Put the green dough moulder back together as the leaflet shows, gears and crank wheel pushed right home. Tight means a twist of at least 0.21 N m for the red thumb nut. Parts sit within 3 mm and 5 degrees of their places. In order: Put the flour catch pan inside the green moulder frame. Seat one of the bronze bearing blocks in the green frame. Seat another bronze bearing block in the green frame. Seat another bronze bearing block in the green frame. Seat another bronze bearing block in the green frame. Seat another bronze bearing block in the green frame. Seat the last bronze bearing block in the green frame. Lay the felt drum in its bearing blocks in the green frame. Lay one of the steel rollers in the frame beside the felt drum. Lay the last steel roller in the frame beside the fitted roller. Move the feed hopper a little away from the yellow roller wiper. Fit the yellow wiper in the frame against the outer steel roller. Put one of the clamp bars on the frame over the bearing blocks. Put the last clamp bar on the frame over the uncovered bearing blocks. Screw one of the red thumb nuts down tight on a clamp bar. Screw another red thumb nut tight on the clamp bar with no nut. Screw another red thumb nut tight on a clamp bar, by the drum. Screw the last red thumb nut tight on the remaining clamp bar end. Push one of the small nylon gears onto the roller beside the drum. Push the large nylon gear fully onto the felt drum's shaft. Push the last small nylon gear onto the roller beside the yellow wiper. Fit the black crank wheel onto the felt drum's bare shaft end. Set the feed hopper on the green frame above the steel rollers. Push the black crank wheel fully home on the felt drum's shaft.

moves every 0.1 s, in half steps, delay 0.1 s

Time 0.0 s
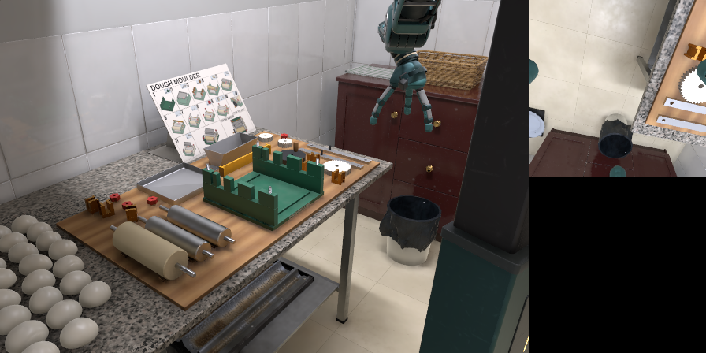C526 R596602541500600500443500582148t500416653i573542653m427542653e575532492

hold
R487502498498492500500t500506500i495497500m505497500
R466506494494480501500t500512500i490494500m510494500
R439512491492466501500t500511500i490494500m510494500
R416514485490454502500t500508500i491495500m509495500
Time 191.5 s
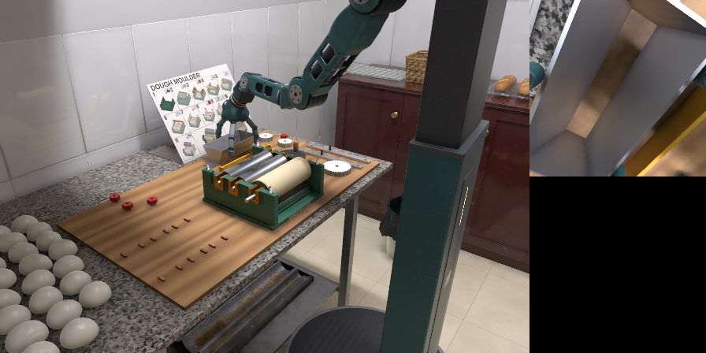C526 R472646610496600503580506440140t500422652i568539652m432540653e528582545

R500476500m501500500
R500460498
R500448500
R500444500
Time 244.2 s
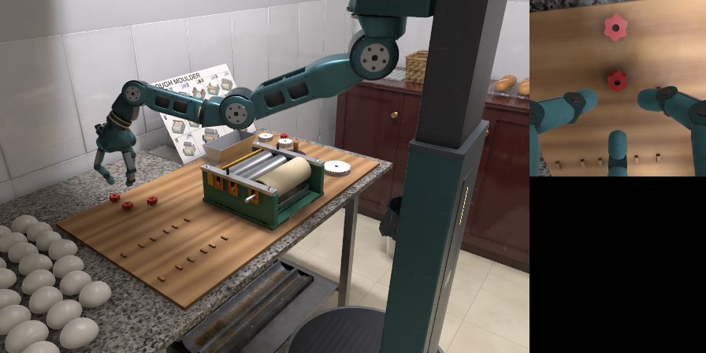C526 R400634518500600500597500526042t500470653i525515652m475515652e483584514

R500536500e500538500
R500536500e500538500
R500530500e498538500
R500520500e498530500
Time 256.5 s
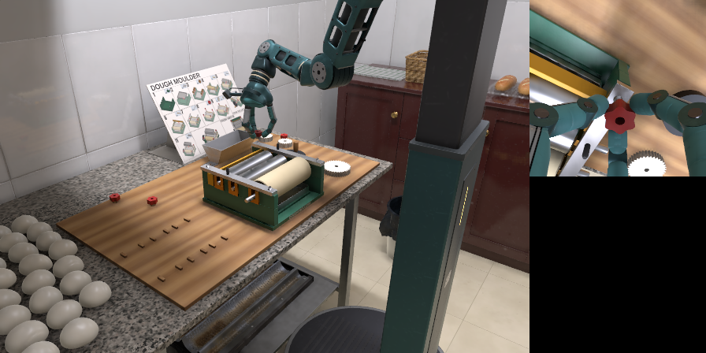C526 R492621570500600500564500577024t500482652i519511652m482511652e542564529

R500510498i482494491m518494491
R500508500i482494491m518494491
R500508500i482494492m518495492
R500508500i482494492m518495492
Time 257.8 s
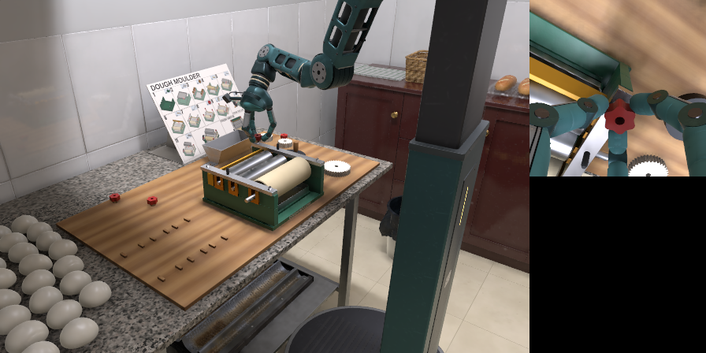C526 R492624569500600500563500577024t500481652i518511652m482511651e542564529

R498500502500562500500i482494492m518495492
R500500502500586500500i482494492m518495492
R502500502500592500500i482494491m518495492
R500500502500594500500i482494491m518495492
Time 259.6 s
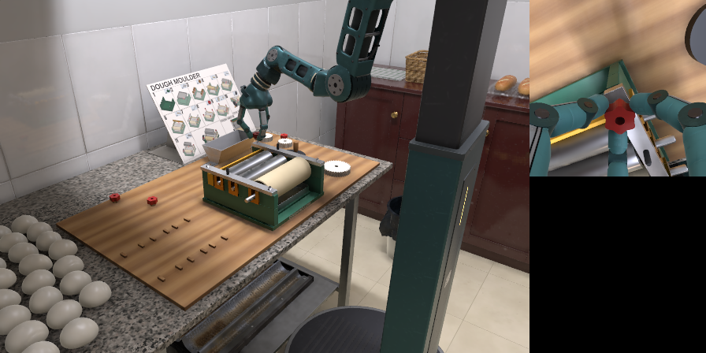C526 R492623570500600501600500496024t500482652i519511652m482511651e550569516

R500500500500434500500i481494491m518495492
R500500498498430500500i481494491m518495492
R500500498498428500500i481494491m518495492
R500500498500430500500i481494491m518495492
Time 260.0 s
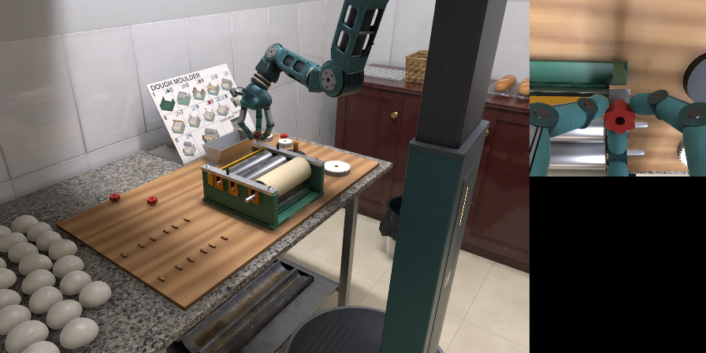C526 R492623570499600500590501544024t500482652i519511652m482511651e547567522

R500500500500440500500i481494491m518495492
R500500498500452498500i481494491m518495492
R500500500500470498500i481494491m518495492
R500500500i481494491m518495492
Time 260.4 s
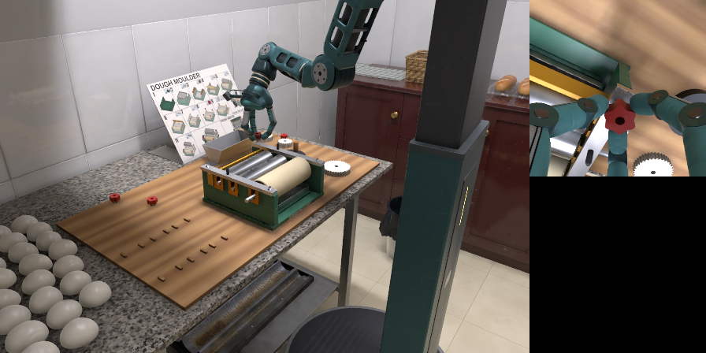C526 R492623569500600500565500576024t500482652i519511652m482511651e542565528

Ri481494491m518495492
Ri481494491m518495492
Ri481494491m518495492
Ri481494491m518495492
R500504500i481494491m518496492
R500506500i481494491m518496492
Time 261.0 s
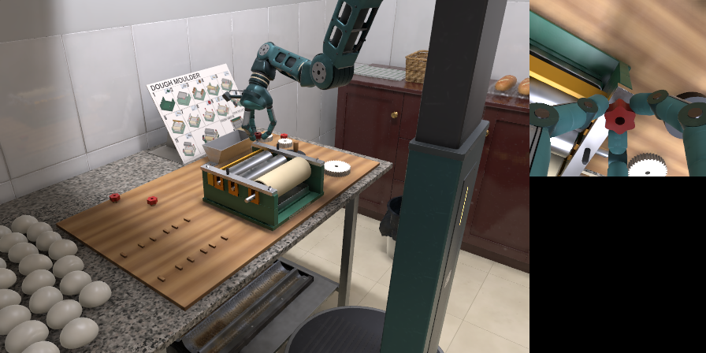C526 R492623570500600500563500577024t500482652i519511652m482511651e542564529

R500506500i481494491m518496492
R500504500i481494491m518496492
R500504500i481494491m518496493
R500504500i481494491m518496493
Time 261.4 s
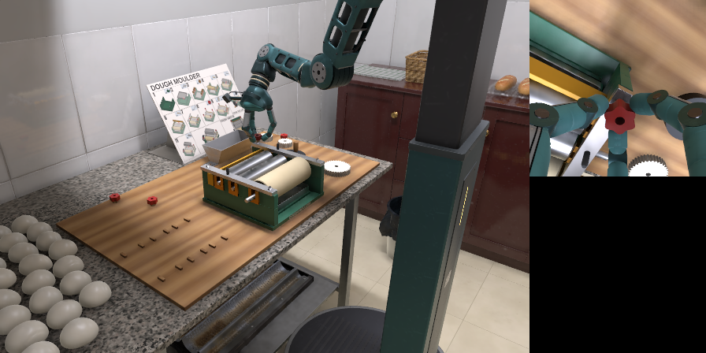C526 R492624570500600500564500577024t500482652i518511652m482511651e542564529

R500504500i481494490m518495492
R500506500i481494491m519495492
Ri481495492m519495492
Rt500509496i482495492m518496492
Ri482495492m518496492
R500502500i481495491m519496492
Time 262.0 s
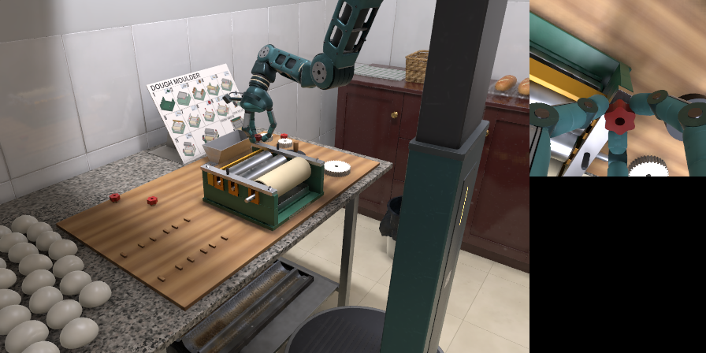C526 R492624569500600500564500577024t500482652i518511651m481511651e542564529

Ri481495491m518496492
Ri482495491m518496492
R498498498i481495492m518496493
R498498500i482495492m518496493
R498500502i481495491m519495492
R500498502i480494491m519495492
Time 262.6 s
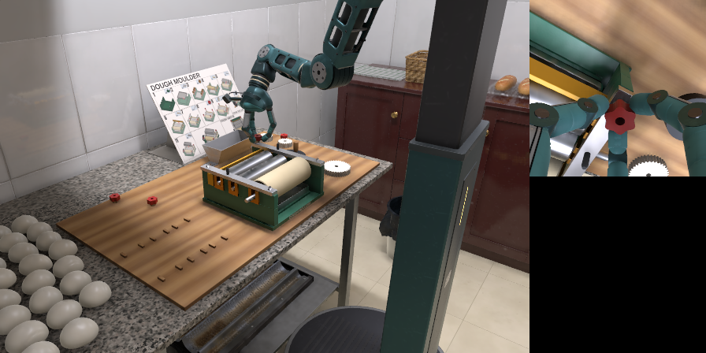C526 R492624569500600500564500577024t500482652i518511652m481511652e542564529

Ri481494491m519495492
R500500502i481495491m519495492
R500502502i480494491m519495492
R500504502i480495491m519496492
R500508502i481495491m518496492
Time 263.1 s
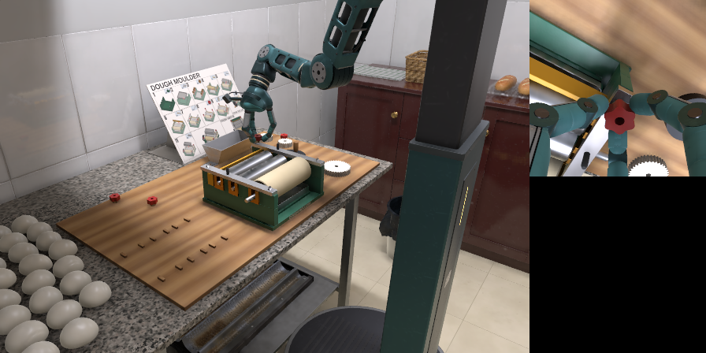C526 R492624569500600500564500577024t500481652i518510651m481511652e542564529

Ri481495491m518496492
R501506504i482495492m518496493
R501504504i482496492m518496493
R502502500i481495492m518496493
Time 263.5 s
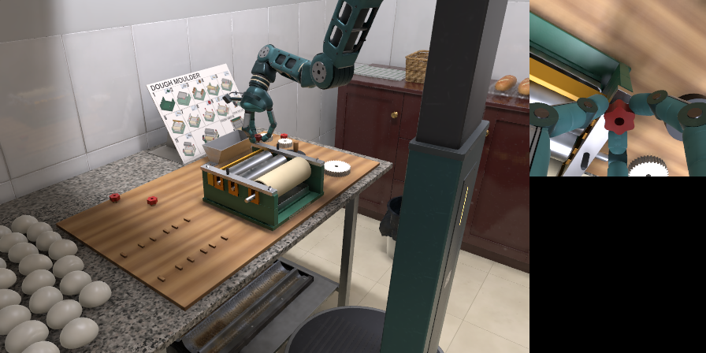C526 R492625570500600500564500577024t500481652i518510651m481511652e542564530

Ri481495491m518496492
R502504500i482495491m519495491
R502506500i481495491m519495491
Ri482496492m518496493
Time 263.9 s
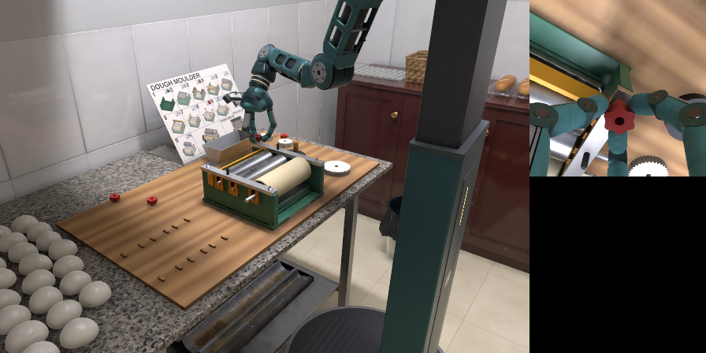C526 R492625569500600500564500577024t500481652i518511651m482511651e542564529

R502506500i482496492m517496493
R504504497i482496492m517496493
Ri482496492m518496493
R504502497i482496492m519496492
R501500496i482496492m519496492
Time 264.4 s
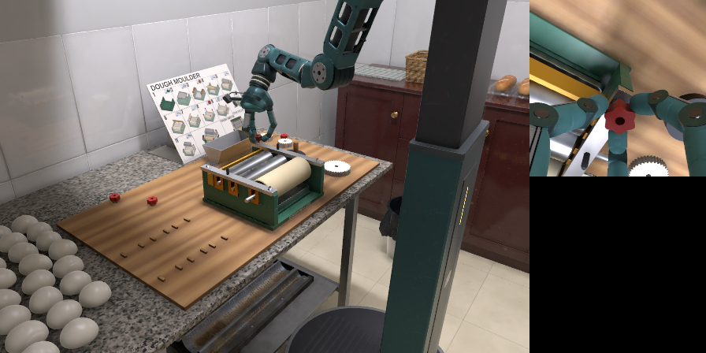C526 R492625569499600500564500577024t500481652i519511651m482511651e542564529

R501500494i482496492m519496492
Ri481495492m519496492
R499498496i481495492m519496492
R500498498i481495492m519496492
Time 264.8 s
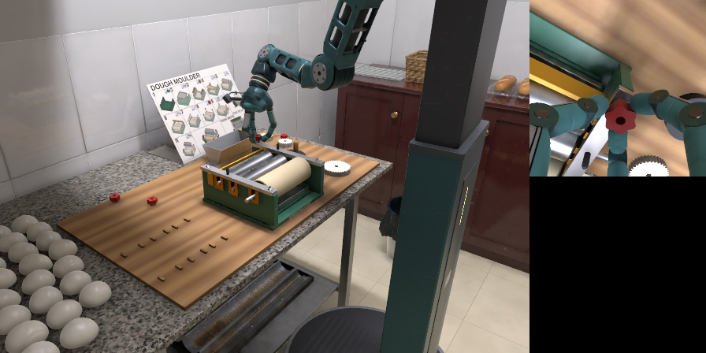C526 R492624569500600500564500577024t500482652i519511652m482510651e542564529

R500502498i480494491m519496492
R500504498i480494491m519496492
R500506498i480495491m519496492
R500508498i481495491m519496492
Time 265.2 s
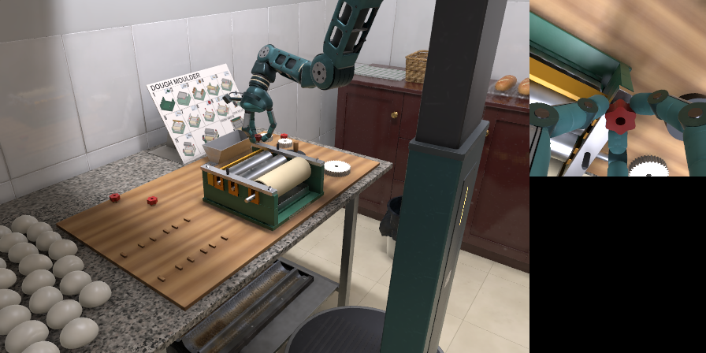C526 R492625569500600500564500577024t500482652i519511652m482511651e542564529

R497506496i481495491m519496492
R495504497i481496492m518497492
R498502500i481496492m518497492
Ri480495491m519496492
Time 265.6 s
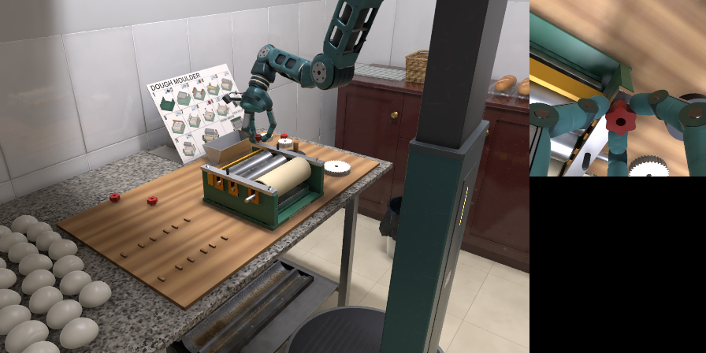C526 R492625569500600500564500577024t500482652i518511651m481511651e542564529

R500504500t500508496i480495491m519496492
R500506500i480495491m519497492
Ri481495491m518497492
R498506500i481496492m518497493
R496504503i482496492m518497493
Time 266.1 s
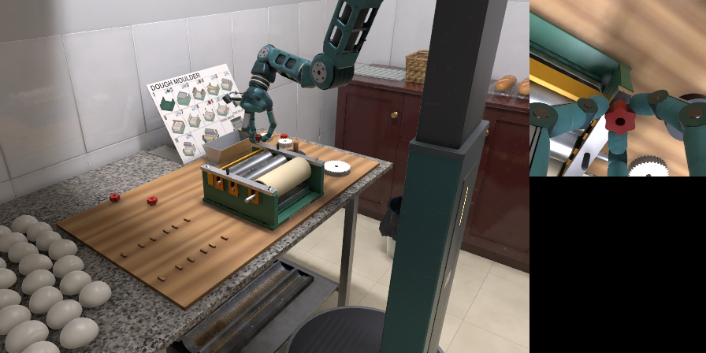C526 R492625569500600500564500577024t500482652i518511651m482511651e542564529

R500502500i481496492m518497493
R500504500i480495491m518497493
Ri481496492m520496492
R500506500i481496491m519497492
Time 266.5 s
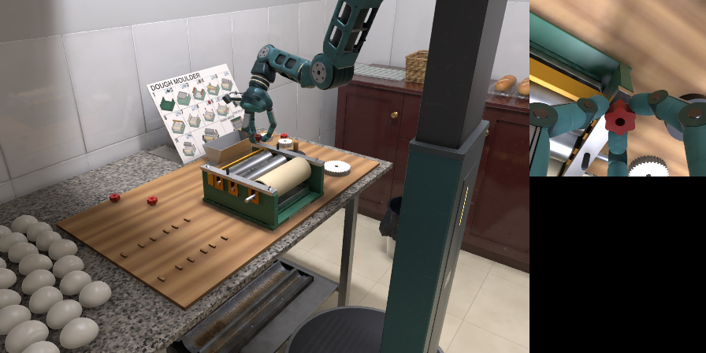C526 R492625569500600500564500577024t500482652i518511651m481511651e542564529

Rt500508497i481496492m518497493
R498504502i481496492m518497493
R501502504i482496492m519497492
R500502502i481496492m518497493
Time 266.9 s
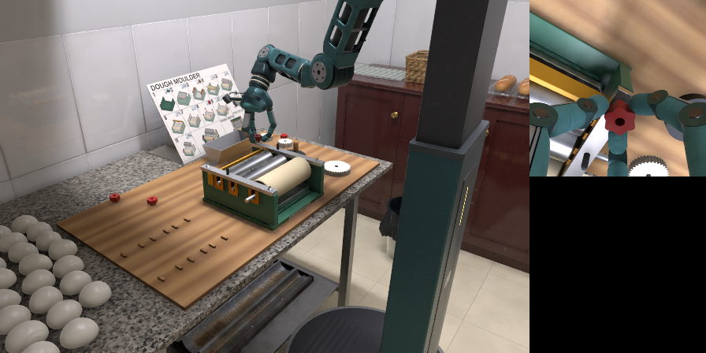C526 R492625569500600500564500577024t500481652i518511651m481511651e542564529

Ri481496491m518497492
R500504500i481496491m518497492
R500506502i481496491m518497492
Ri482497492m518497492
Ri482497493m518497493
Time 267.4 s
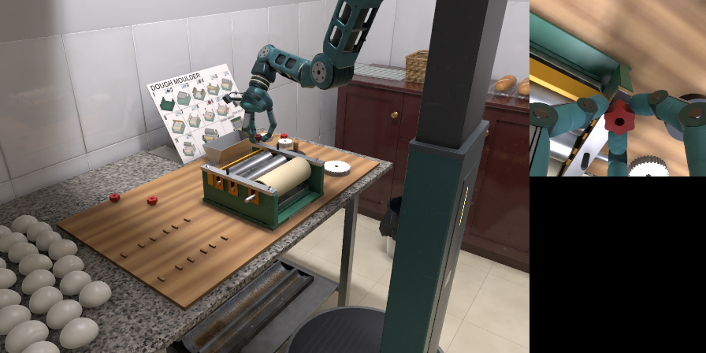C526 R492625569500600500564500577024t500481652i518511651m481511651e542564530

R503502504i482497493m518497493
R503502506i481496492m518497493
R503502506i480496491m520496491
R503500504i480496491m519496492
R502502502500500500500t500509496i481496492m518497493
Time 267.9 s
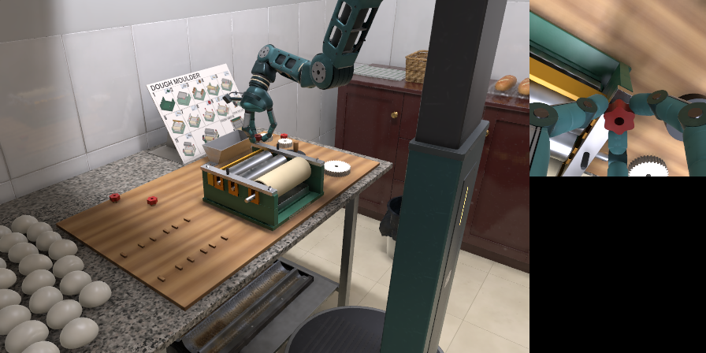C526 R492624570500600500563500577024t500481652i518510651m482511651e542564530

Ri482497492m519496492
R502504502i482497492m519496492
R502506500i481496492m519496492
R502506502i481496492m519497492
R505504503i482497492m519497492
R506502501i482497492m518497492
